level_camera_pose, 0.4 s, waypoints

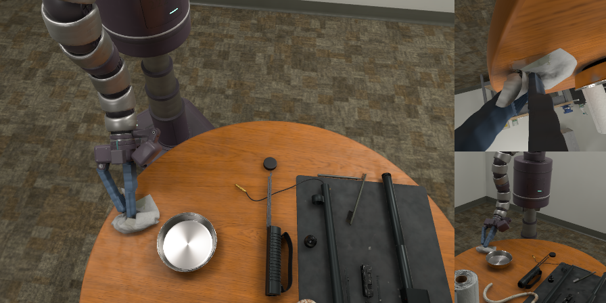R -255 851 323, 7 59 -81, 99 -12 -1, 2. Camera 873, 1 86 52, 100 -1 0
R436713331507559419599488499002

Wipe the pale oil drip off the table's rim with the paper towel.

R441713340509559420599488502000
